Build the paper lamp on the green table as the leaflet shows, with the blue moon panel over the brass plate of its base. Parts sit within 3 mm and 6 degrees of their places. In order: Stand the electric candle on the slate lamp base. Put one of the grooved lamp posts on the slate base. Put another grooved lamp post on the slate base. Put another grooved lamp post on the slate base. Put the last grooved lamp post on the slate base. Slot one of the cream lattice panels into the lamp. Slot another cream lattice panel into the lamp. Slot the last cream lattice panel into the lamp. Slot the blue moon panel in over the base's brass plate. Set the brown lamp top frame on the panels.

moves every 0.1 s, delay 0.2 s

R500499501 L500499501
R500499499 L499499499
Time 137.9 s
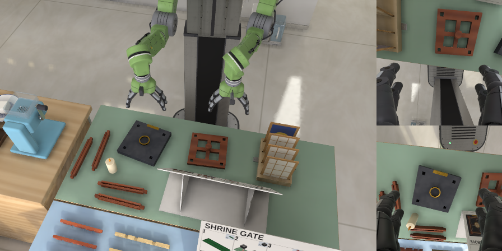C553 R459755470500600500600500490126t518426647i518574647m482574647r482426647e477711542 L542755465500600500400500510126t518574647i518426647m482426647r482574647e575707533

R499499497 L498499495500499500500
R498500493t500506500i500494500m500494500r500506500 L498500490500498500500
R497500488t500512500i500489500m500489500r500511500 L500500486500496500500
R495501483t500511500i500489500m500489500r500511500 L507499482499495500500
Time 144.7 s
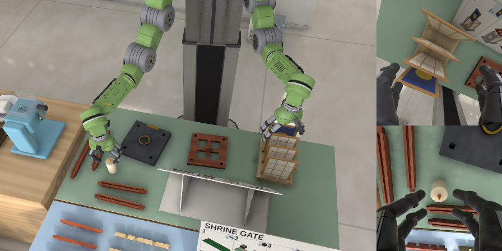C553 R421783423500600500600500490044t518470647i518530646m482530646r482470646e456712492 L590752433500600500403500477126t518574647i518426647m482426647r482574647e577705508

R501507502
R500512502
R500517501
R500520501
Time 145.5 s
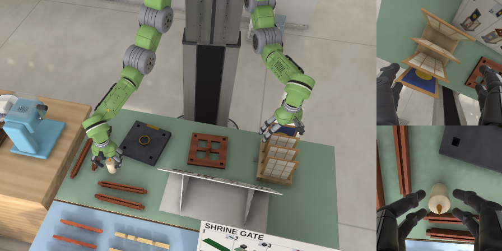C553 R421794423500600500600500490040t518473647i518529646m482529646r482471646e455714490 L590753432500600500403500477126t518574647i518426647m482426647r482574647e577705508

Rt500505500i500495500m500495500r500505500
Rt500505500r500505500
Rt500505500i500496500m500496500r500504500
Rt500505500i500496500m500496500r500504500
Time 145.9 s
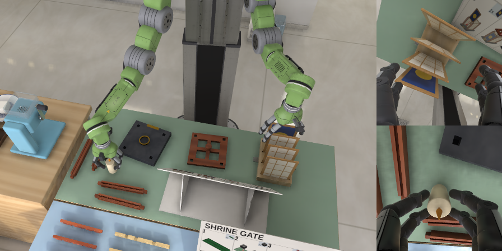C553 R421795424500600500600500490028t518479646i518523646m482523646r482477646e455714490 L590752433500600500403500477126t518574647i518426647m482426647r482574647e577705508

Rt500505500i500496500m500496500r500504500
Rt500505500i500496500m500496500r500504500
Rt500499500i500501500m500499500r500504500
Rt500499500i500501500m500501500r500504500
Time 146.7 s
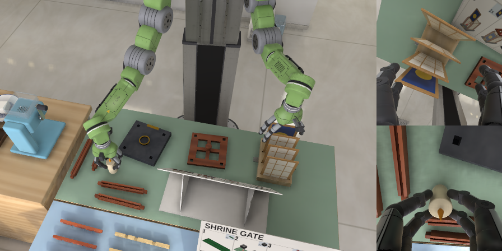C553 R421795424500600500600500490022t518483647i518521647m482520647r482485647e455714491 L590752433500600500403500477126t518574647i518426647m482426647r482574647e577705508

R500480500t500510496i500485495m500486495r500512495
R500474500t500508497i500489497m500490497r500509496
R501478501m500490497r500510496
R501485501t499509496i500487495m500488496r500511495
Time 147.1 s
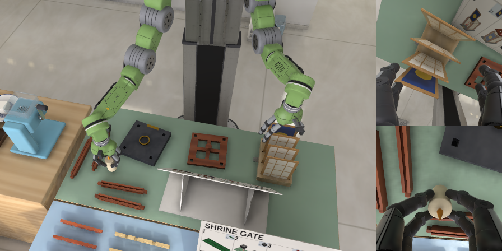C553 R421789423500600500600500490017t519485646i518518646m482517646r482486646e456714491 L590753433500600500403500477126t518574647i518426647m482426647r482574647e577705508

R501492501t499510496i500485494m500486495r500513495
Rt499511496i500484494m500485495
hold
hold
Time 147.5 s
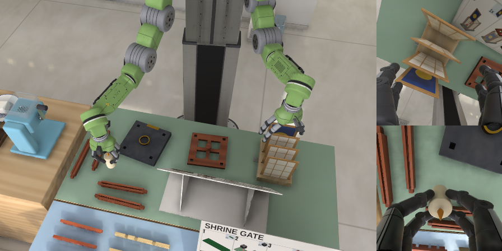C553 R421784424500600500600500490017t519485646i518518646m482517646r482486645e456713492 L590752433500600500403500477126t518574647i518426647m482426647r482574647e577705508

R503499504m500486495
R507498509
R514497516
R521497522
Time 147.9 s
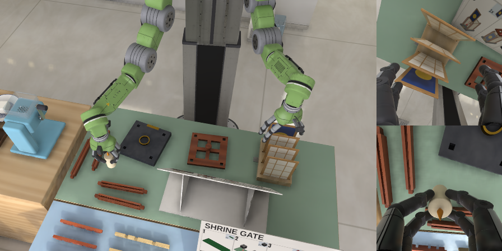C553 R422784424500600500600500490016t519485646i518518646m482516646r482486646e457713493 L590753432500600500403500477126t518574647i518426647m482426647r482574647e577705508

R528497530
R534496536
R537496539
R538497540
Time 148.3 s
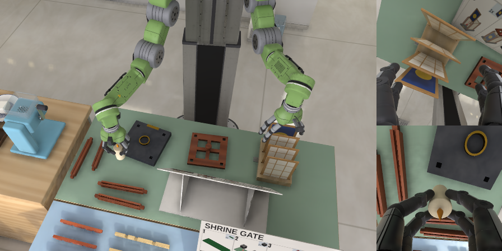C553 R432782435500600499600500490016t519485646i518518646m482516646r482486646e463718503 L590753433500600500403500477126t518574647i518426647m482426647r482574647e577705508

R534500536
R529504531
R521506523
R514507515
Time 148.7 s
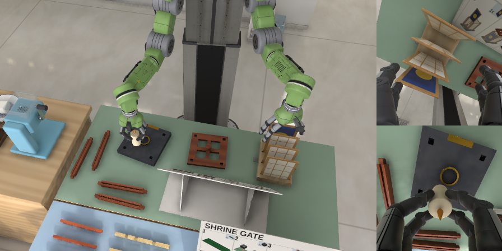C553 R447782451499600499600501490016t519485646i518518646m482516646r482486646e473721522 L590752433500600500403500477126t518574647i518426647m482426647r482574647e577705508

R507506508501500499500
R503504504
R501502502
hold
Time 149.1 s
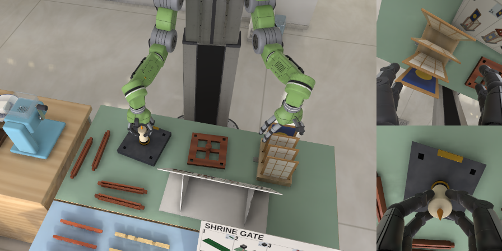C553 R452785457500600500600500490016t519485646i518518646m482516646r482486646e476722530 L590753432500600500403500477126t518574647i518426647m482426647r482574647e577705507

hold
R499501501
R499503500
R500505500 L500499501
R500507500
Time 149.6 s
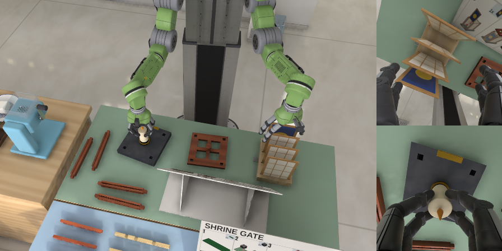C553 R452786457500600500600500490016t519485646i518518646m482516646r482486646e476722530 L590753433500600500403500477126t518574647i518426647m482426647r482574647e577705507

R500507501
R500505501
R501503501
hold
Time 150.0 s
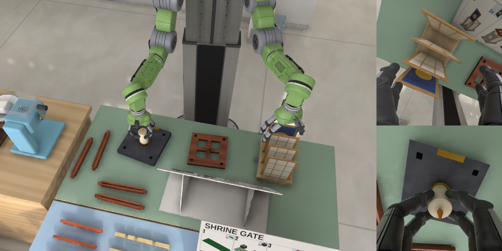C553 R452788457500600500600500490016t519485646i518518646m482516646r482486646e476723530 L590752433500600500403500477126t518574647i518426647m482426647r482574647e577705507

Rt499508497i500490497m500491497r500508498
hold
Rt500506498i500492498m500493498r500506498
Rt500502499i500497499m500497499r500502499
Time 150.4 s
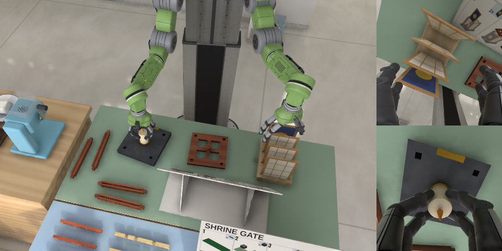C553 R452789457500600500600500490017t519485646i518518646m482517646r482486646e476723530 L590752433500600500403500477126t518574647i518426647m482426647r482574647e577705508

Rt500499500i500500499m500500499r500500499
Rt500499500i500501500m500501500r500499500
Rt500498500i500502500m500502500r500499500
Rt500498500i500502500m500502500r500498500
Rt500493500i500506500m500506500r500493500
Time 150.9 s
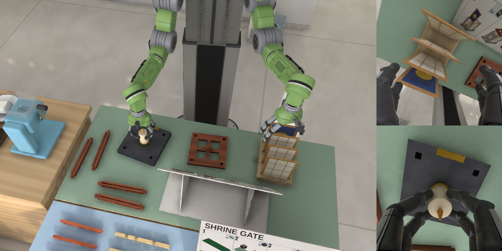C553 R452789457500600500600500490021t519483647i518520646m482519646r482484646e476723530 L590752433500600500403500477126t518574647i518426647m482426647r482574647e577705507

Rt500488500i500513500m500512500r500485500
Ri500511500m500510500r500487500
Ri500506500m500506500
Ri500500501r500497500
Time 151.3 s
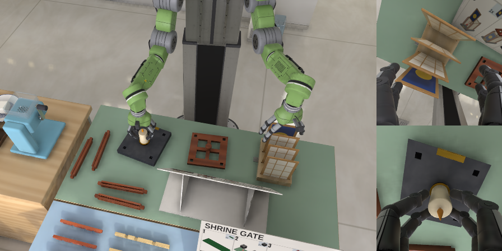C553 R452789457500600500600500490038t519474647i518528646m482526646r482475646e476723530 L590752433500600500403500477126t518574647i518426647m482426647r482574647e577705507

Ri500498500
hold
hold
R500495501
R500490501t499503500i500497500m500498500r500502500
